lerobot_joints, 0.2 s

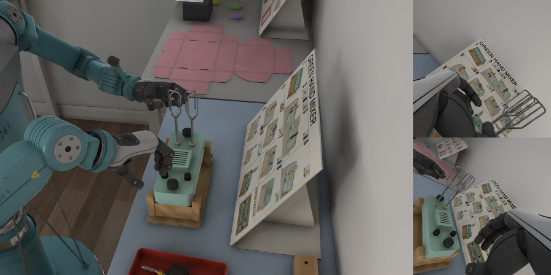R joints 109 73 -83 121 88 -54 16, 503 -239 212, 17 12 -98, 79 57 21, 32, tips 15 23 124, 24 70 125, 7 70 125. L joints 38 37 -48 125 -11 -35 148, 530 31 170, 35 -94 4, -94 -34 6, 19, tips 17 -22 107, 17 -69 108, 7 -44 69. Torso joints 246. Base. Camera 603 -784 768, 1 76 -65, 100 -2 -1
{"right_j1.pos": 109.3, "right_j2.pos": 73.3, "right_j3.pos": -82.5, "right_j4.pos": 121.1, "right_j5.pos": 88.1, "right_j6.pos": -54.4, "right_j7.pos": 16.2, "right_grip.pos": 33, "right_thumb_x.pos": 14.7, "right_thumb_y.pos": 23.1, "right_thumb_z.pos": 124.3, "right_index_x.pos": 23.9, "right_index_y.pos": 70.0, "right_index_z.pos": 125.3, "right_middle_x.pos": 6.6, "right_middle_y.pos": 69.9, "right_middle_z.pos": 125.1, "left_j1.pos": 37.8, "left_j2.pos": 36.6, "left_j3.pos": -48.0, "left_j4.pos": 124.9, "left_j5.pos": -10.7, "left_j6.pos": -34.8, "left_j7.pos": 147.7, "left_grip.pos": 20, "left_thumb_x.pos": 17.1, "left_thumb_y.pos": -22.2, "left_thumb_z.pos": 106.9, "left_index_x.pos": 17.0, "left_index_y.pos": -69.1, "left_index_z.pos": 107.7, "left_middle_x.pos": 6.6, "left_middle_y.pos": -43.9, "left_middle_z.pos": 68.7, "t1.pos": 245.9, "forward.pos": 0.0, "left.pos": 0.0, "turn_left.pos": 0.0}

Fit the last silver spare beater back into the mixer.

{"right_j1.pos": 110.4, "right_j2.pos": 75.2, "right_j3.pos": -81.4, "right_j4.pos": 121.0, "right_j5.pos": 91.2, "right_j6.pos": -56.1, "right_j7.pos": 13.9, "right_grip.pos": 33, "right_thumb_x.pos": 14.1, "right_thumb_y.pos": 23.0, "right_thumb_z.pos": 124.5, "right_index_x.pos": 24.0, "right_index_y.pos": 70.1, "right_index_z.pos": 125.2, "right_middle_x.pos": 6.6, "right_middle_y.pos": 69.7, "right_middle_z.pos": 125.1, "left_j1.pos": 37.4, "left_j2.pos": 44.5, "left_j3.pos": -43.8, "left_j4.pos": 127.1, "left_j5.pos": -5.1, "left_j6.pos": -31.1, "left_j7.pos": 148.7, "left_grip.pos": 27, "left_thumb_x.pos": 16.1, "left_thumb_y.pos": -19.2, "left_thumb_z.pos": 106.9, "left_index_x.pos": 16.6, "left_index_y.pos": -74.6, "left_index_z.pos": 108.1, "left_middle_x.pos": 5.8, "left_middle_y.pos": -43.8, "left_middle_z.pos": 73.0, "t1.pos": 245.3, "forward.pos": 0.1, "left.pos": 0.0, "turn_left.pos": 0.0}
